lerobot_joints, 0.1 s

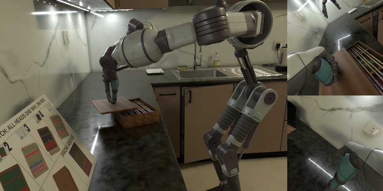R joints 74 65 -40 121 -124 82 -135, 677 -331 1067, 0 0 -100, 100 0 0, 119, tips 21 -14 152, 30 130 154, 6 130 154. L joints 116 46 -107 86 123 -48 -53, 774 167 931, -1 0 -100, -21 98 0, 14, tips 21 -38 153, 34 -71 155, 9 -75 154. Torso joints 469. Base. Camera 814 1361 1284, -16 -95 -28, -98 18 -4
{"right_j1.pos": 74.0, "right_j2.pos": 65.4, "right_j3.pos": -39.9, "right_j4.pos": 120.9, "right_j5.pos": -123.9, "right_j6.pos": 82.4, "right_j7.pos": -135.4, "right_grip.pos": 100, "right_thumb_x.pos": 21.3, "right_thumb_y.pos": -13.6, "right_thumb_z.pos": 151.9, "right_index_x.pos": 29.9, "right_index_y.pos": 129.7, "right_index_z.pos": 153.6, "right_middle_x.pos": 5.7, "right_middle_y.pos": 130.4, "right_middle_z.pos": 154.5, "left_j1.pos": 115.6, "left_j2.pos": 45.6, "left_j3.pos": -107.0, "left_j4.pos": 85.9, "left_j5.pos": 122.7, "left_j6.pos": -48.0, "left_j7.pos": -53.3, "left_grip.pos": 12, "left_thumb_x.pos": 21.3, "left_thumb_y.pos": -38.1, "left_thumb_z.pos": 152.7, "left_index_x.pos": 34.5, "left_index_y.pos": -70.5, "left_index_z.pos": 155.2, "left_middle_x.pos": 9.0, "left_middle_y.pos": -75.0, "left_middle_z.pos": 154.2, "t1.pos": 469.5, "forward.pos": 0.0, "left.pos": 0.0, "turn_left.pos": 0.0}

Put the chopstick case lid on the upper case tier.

{"right_j1.pos": 74.0, "right_j2.pos": 65.5, "right_j3.pos": -39.9, "right_j4.pos": 121.2, "right_j5.pos": -123.9, "right_j6.pos": 82.4, "right_j7.pos": -135.3, "right_grip.pos": 100, "right_thumb_x.pos": 21.2, "right_thumb_y.pos": -13.5, "right_thumb_z.pos": 151.9, "right_index_x.pos": 30.0, "right_index_y.pos": 129.5, "right_index_z.pos": 153.6, "right_middle_x.pos": 5.7, "right_middle_y.pos": 130.2, "right_middle_z.pos": 154.5, "left_j1.pos": 116.0, "left_j2.pos": 48.2, "left_j3.pos": -107.5, "left_j4.pos": 91.8, "left_j5.pos": 120.2, "left_j6.pos": -45.7, "left_j7.pos": -50.0, "left_grip.pos": 0, "left_thumb_x.pos": 24.0, "left_thumb_y.pos": -55.1, "left_thumb_z.pos": 147.7, "left_index_x.pos": 32.2, "left_index_y.pos": -60.9, "left_index_z.pos": 151.9, "left_middle_x.pos": 8.5, "left_middle_y.pos": -67.0, "left_middle_z.pos": 150.9, "t1.pos": 469.5, "forward.pos": 0.1, "left.pos": -0.1, "turn_left.pos": 0.0}
